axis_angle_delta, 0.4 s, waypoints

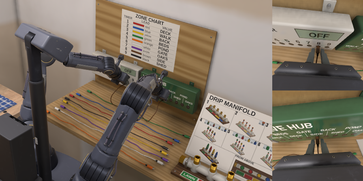R 615 -172 133, 68 0 -73, 0 -100 -1, 20. L 614 70 134, 69 0 -72, 0 -100 0, 20. Base. Camera -671 -812 1026, 73 46 -52, 57 -82 7

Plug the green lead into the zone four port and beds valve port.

right position: -2.6 -3.7 1.9; rotation: 0.15 0.16 -0.98 20.0
left position: -2.5 5.0 2.1; rotation: -0.15 0.17 0.97 19.2
base: 0.0 0.0 0.0
